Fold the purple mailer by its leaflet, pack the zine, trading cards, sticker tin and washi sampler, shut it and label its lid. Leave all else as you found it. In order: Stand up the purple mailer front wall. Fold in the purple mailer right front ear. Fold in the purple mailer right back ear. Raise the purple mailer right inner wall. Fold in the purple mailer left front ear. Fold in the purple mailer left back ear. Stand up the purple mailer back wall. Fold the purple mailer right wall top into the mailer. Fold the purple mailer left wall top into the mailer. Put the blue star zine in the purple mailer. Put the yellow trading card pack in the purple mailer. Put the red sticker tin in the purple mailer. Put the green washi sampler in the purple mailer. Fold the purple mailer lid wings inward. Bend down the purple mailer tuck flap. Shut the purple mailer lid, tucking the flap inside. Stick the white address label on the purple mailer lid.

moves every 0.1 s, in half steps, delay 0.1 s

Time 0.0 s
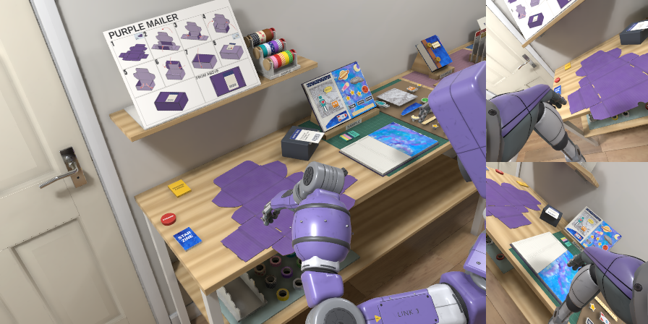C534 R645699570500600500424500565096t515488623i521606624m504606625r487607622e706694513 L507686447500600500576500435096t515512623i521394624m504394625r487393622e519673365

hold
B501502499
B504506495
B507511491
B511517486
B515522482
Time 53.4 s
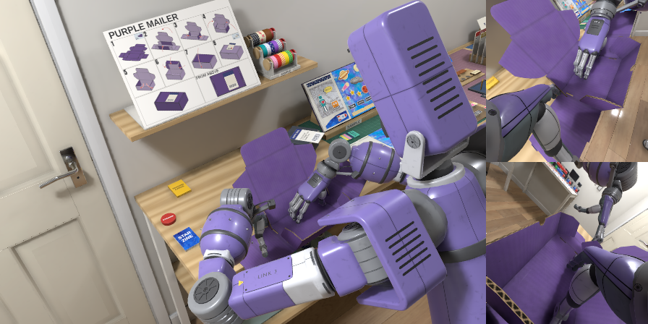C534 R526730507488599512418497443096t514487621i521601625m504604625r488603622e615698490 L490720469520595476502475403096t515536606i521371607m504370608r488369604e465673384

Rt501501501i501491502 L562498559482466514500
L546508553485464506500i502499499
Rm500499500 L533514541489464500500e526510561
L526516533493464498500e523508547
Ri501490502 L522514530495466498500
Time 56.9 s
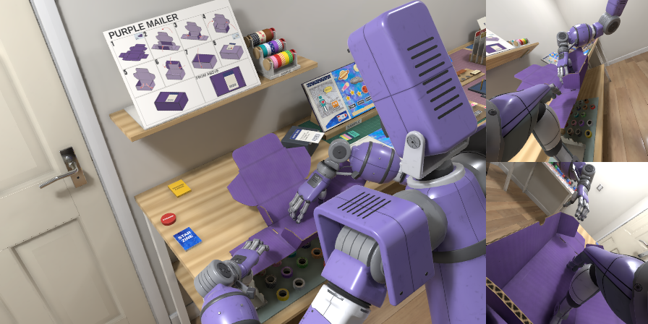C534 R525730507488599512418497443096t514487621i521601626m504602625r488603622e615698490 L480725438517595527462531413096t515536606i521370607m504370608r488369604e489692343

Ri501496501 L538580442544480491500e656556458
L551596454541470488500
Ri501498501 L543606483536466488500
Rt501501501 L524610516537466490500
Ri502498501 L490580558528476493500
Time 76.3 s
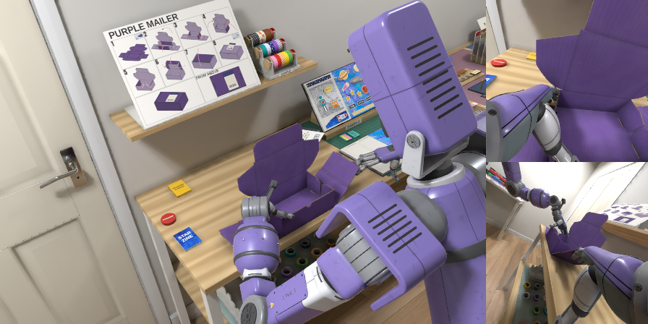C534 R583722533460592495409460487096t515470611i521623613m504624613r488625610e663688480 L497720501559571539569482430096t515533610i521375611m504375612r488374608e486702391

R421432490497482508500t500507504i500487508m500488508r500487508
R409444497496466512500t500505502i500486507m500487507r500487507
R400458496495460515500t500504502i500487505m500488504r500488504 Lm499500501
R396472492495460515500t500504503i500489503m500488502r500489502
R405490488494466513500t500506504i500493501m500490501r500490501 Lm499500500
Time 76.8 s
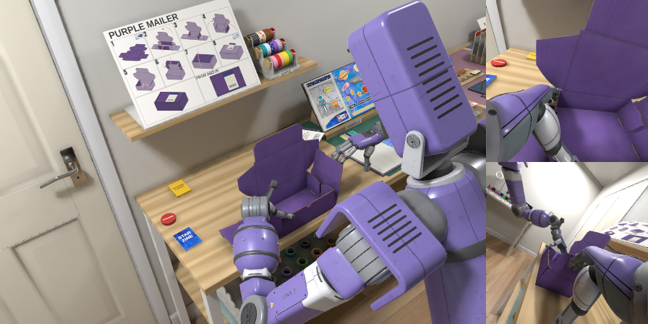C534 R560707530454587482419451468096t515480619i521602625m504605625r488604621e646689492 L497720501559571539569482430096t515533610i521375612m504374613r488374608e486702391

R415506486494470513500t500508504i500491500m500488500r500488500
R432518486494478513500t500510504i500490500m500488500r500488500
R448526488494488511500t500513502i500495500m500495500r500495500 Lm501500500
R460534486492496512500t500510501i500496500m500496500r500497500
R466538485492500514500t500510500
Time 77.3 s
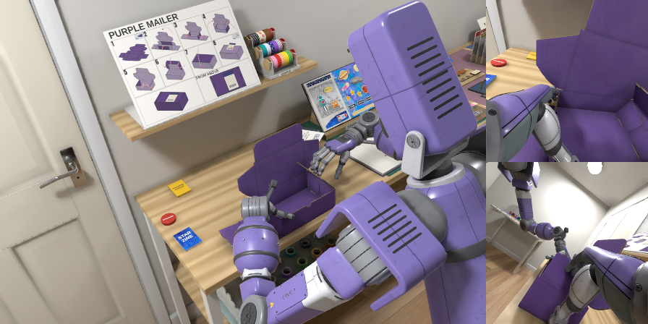C534 R542709526450580467433440456079t515495624i521589625m504589625r488590622e623690497 L497720501559571539569481430096t515532610i521375612m504374613r488374608e486702391

R476532488495500509500t500504500i500499500
R483522494t500510501i500494500m500498500 Li502502501
R485518495t501519500i499489500m500495500
R487518494t501525499i499486499m500493500
R487518494t500498499i500505500m500502501
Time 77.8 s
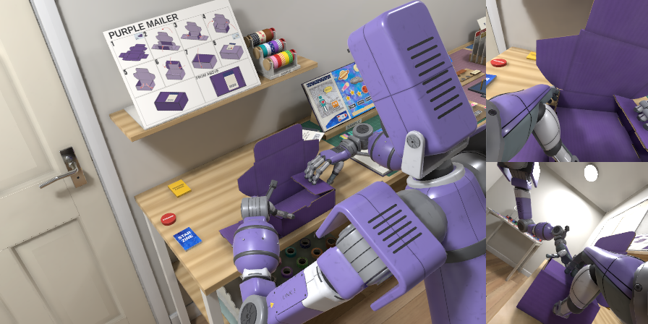C534 R536715523445576464437435458054t516513625i521581625m504584625r488588621e617693495 L497720500559571539569481430096t515532610i521375611m504374613r488374608e486702391

R487516494t499490500i500509500m500505501
Rt499488499i501510500
Rt500493500i500506500m500502500 Lm500501500
Ri501500500
Rt500501500i500498500
R498504501501500497500t500504500r500497500
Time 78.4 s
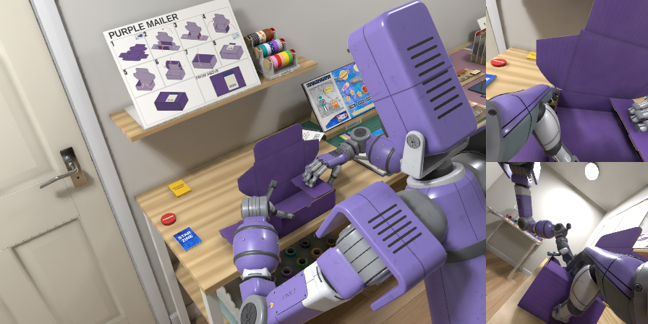C534 R534717522445576465437435458072t515503624i521590625m504588625r488588621e616694494 L497720500559571539569481430096t515532610i521375611m504375613r488374608e486702391

R496510500511500483500t500505500i500494500r500495500 Lt488488506
R496514500522500468500t500501500r500495500e518482514
R496514500523500465500t500506500i500497500m500498500
R498512501519502471500t500508500i500498500m500498500
R499510503516502474500t500508500i500497500m500497500r499498500
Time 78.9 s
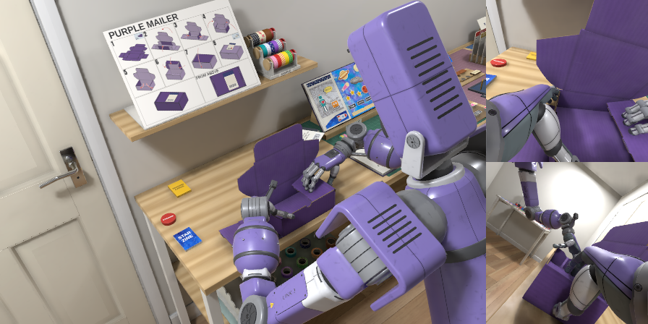C534 R535720522460588474427453451064t515507624i521585625m504588625r488583621e618691496 L497720500559571539569482430096t515532611i521375611m504375612r488374608e486702391

R501510502516500474500t500507500i500495500m500496500r499496500
R501510502515500477500t500505500i499494500m500495500r500495500
R501510502514500480500t500505500i499494500m500495500r500498500 Lt487487506i501503502
R501508504512500480500t500504500i500495500m500496500r500499500 Lt486487506
R501506504511500483500t500504500i500495500m500496500r500499500
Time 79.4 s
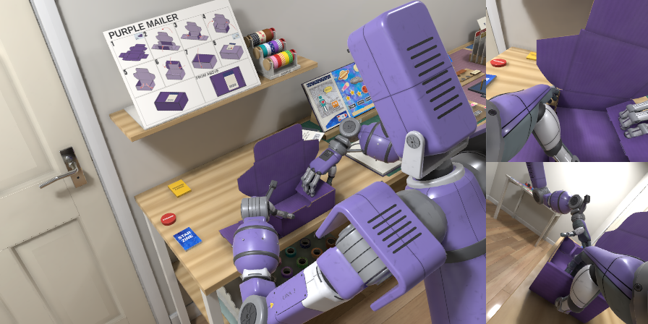C534 R536723523480597488419476447048t515518624i521580625m504582625r487579621e618688499 L497720500559571539569482430096t516532611i521375611m504375612r488374608e486702391

R503504503t500504500i500495500m500496500
R504504505t500504499i500494499m500496499
R507502506495500509500t500504499i500494499m500496499r500499500 Li500502501
R505498507489500515500i500494500m500496500
R507498506488500518500t500502500m500497500
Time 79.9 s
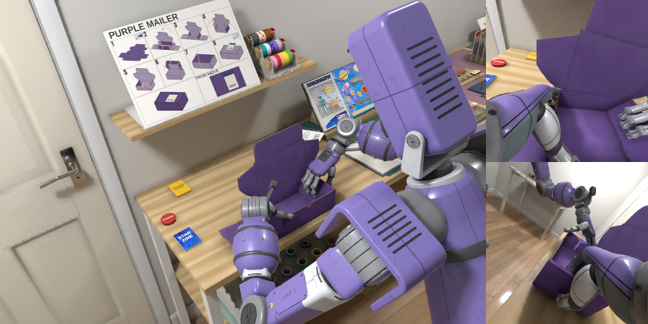C534 R537723524485598491418482446038t515524624i521576625m504577625r487578621e618687499 L497720500559571539569482430096t515532611i521375612m504375612r488374608e486702391

R505496507488500518500t500502500i500495500m500497500r500499500
R505498507489500517500t500504499i500494499m500496499 Lt486487506
R504498505489500517500t500505499i500493499m500495499r500499500
R504498505491500514500t500506499i500492499r500499500
R504498505492500512500t500505499i500492499m500496500r500498500 Lt485487506
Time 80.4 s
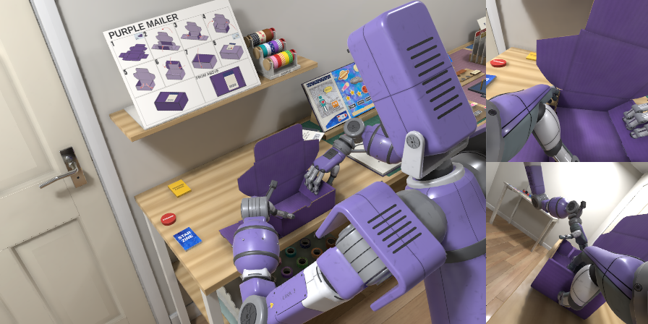C534 R537722524470594481422465449030t516529623i521573625m504574625r487577621e620689498 L497720500559571539569482430096t515532611i521375611m504375612r488374608e486702391

R501500504495500509500t500506499i500492499m500495500
R501500502t501507498i499491498m500495499r500498500
Rt501508498i499491498m500495499r500498500 Lt486486506
Rt501510498i499491498m500495499r500498500
Rt501511497i500492498r500498500
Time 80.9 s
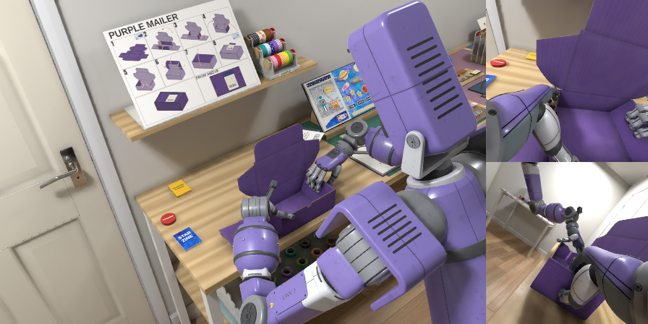C534 R538722524465591477424458450021t516532622i521568625m504569625r487575622e620691497 L497720501559571539569482430096t515533611i521375611m504375612r488374608e486702391

Rt501512496i500492498m500496499r500497500
Rt501514496i500491498m500496499
R496498500i500490498r500497500
Rt501516495m500495499r500497499 Li501502502
Rt502518494i499488497m500494499r500497499
Rt502520492i499488496m500494498r500497500
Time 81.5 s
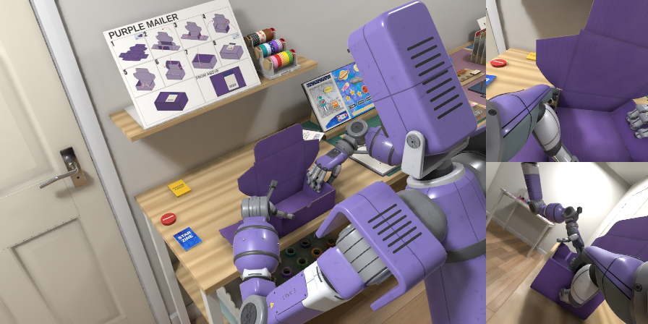C534 R538722525465591478424458450017t516534623i521565625m504566625r488569621e620690497 L497719501559571539569482430096t514532610i521375611m504375612r488374608e486702391

Rt502522492i499487496m500493498 Lt487486506
R498498501499500503500t502523491i500486496r500498500
R501498502495500509500t502524490r500497499
R501500502493500509500t503525490i500485495m501493497
Li501503501
Rt503526489i499484494m500492497
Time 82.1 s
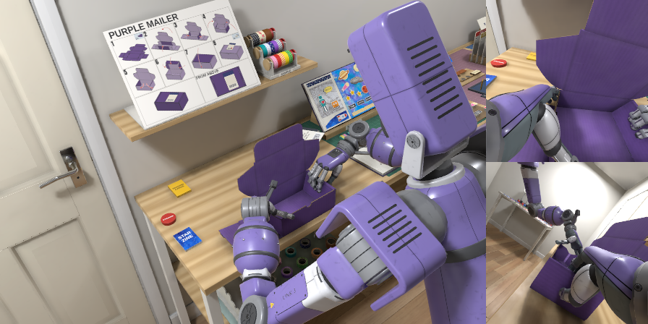C534 R538722525461589475426454451016t516534623i522564626m504565625r487566621e620691497 L497719500559571539569482430096t514532610i521375612m504375612r488374608e486702391

Rt503527488i499483494 Lt488486507i501503501
Rt503528487m500491496
Rt503529486i499482493
hold
R498498501497500503500t503530486i498481493m501490496r500497500 Lt488486506
R498498501495500509500t504531485i498480492
R498500501495500509500
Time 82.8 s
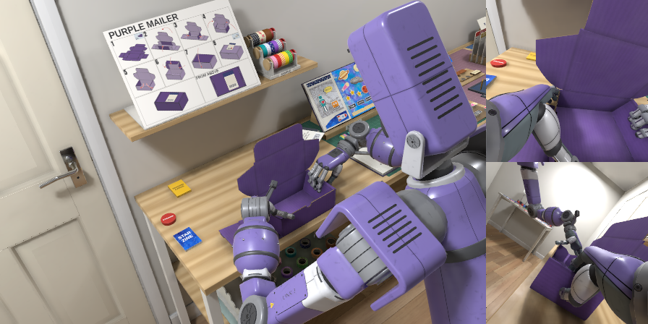C534 R538721525460588474426452452015t515535623i521564625m504565625r487567621e619691497 L497719500559571539569482430096t515532610i521375611m504375612r488374608e486702391

R498500501496500506500r501495499
R498498501 Lt489485507m499500500
hold
hold
R490500495511500485500t502516494i500490497m500494498r500497499
R481502490523500465500t499500500i500499500m500499500r499500500 Lm501500500
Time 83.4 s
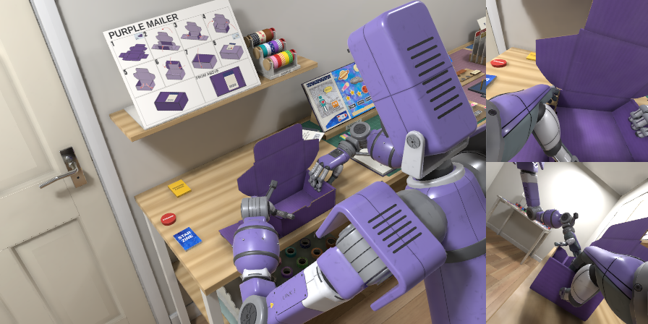C534 R538721525458586473428450452015t515535623i520564625m505565625r488566622e619692496 L497719500559571539569482430096t515532611i521375611m503375612r488374608e486702391

R478506487528500457500t500499500i500501500m500502500r500502500 Li501502502
R480516486529500454500t500501499i500503500r500503500 Lt489486507
R483522489530500452500t501502499i500504500m500504500r500504500e478470520
R486522491529500454500t501502499i500503500m500503500r500503500
R491514495519500471500t501505499i500502500m500503500r500501500
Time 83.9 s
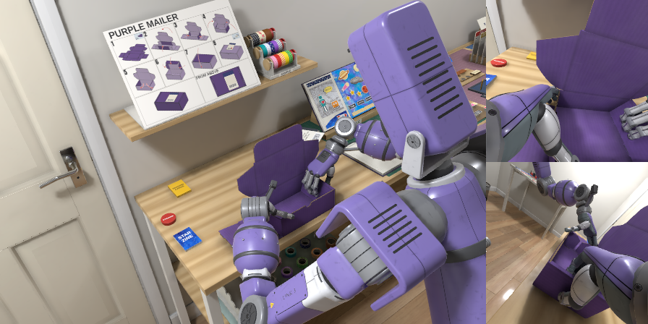C534 R536724523493600496417492445025t514527624i520567625m505567625r488568621e617685500 L497720500559571539569481430096t515532611i521375611m504374612r488374608e486702391

Ri500502500r500499500 Li501503502
Rt501501500i501500500r500498500
Rt501504500i501496500m500498500r500494500
Rt501511498i500492498m500495499 Lt488487506i502504502
R501504504499500503500t502524493i500487496m500492497
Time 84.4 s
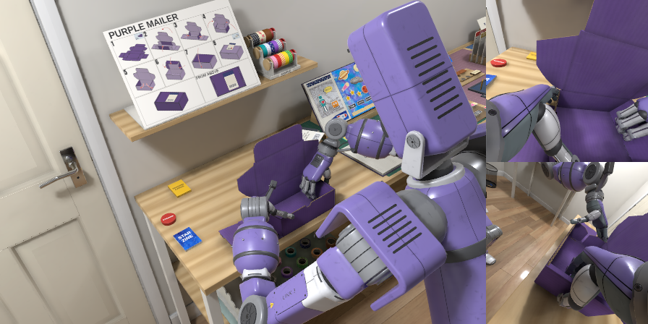C534 R535725523506600504417507445030t515524624i521569625m504570625r487567622e614683502 L497720500559571539569482430096t516532611i520375611m504374612r488374608e486702391

R504502505496500506500t504536486i499482494m500490497
R506500504490500513500t504535485m500493497r500495498 Lt487487506
R506496504488500518500t504534485i499483494m500492497r501494498
R504494505486500520500i500482494m500491497
R502492506487500522500i500483494m500492498r501496499 Li502503502
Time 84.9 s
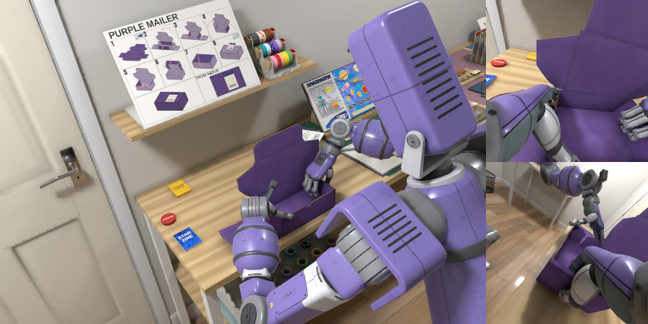C534 R537725524498600499417498445013t515534622i520562624m504562623r488562621e617685501 L497720500559571539569482430096t515532611i521375611m504374612r488374608e486702391

R501492502487500522500t504527488i500485495m500494499r500498500
R501494502488500520500t504527488i499486495m500495499
R498496501492500512500i499484494m500493498r500498500
R496496500496500506500t504527487i499483493m500492497r500497499
R494496500r500496499 Lt489486506
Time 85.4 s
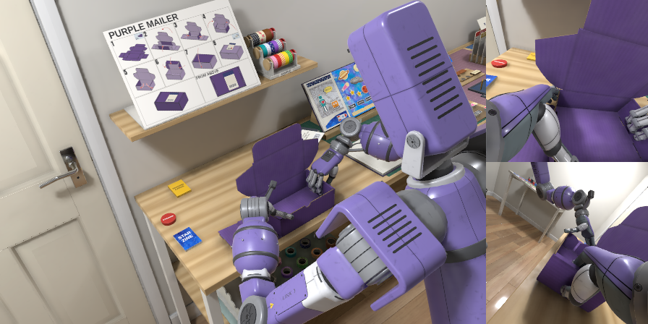C534 R538724524482598489418479446004t515539622i520558624m504558624r488560621e620687499 L496719500559571539569482430096t514532611i521375611m504374612r488374608e485702391

Rm501492496
hold
Li501504503
R496496500500500500500 Lt490487507
R493496498504500494500 Lt491487507
R491498499509502486500r500496498 Li501505503
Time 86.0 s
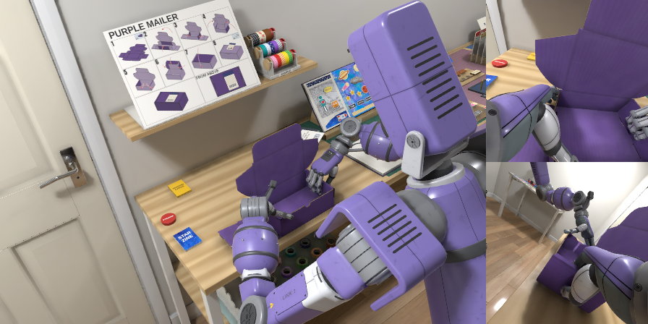C534 R538724524482598489418479446004t514539622i518557624m504558624r488558621e619687499 L496719500559571539569482430096t514532610i521375611m504374612r488374608e485702391

R488500496518502474500
R487504494522500468500
R490502495516500476500 Lt491487506
hold
Rt505530486i502486494r500499500
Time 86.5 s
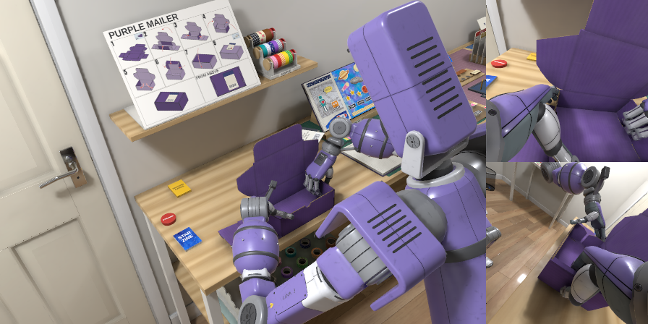C534 R537725524503600502416504445004t514537623i518556624m505556623r488557620e616684501 L496720500558571539569482430096t515532611i521375611m504374612r488374608e486702391

hold
Rt503523491i501490496m500495498
Rt500508497i498496498m500498499 Li501505502
Rt499500500i498500500m500501500r500501500
Rt499499499i499501500m500502500r500502500
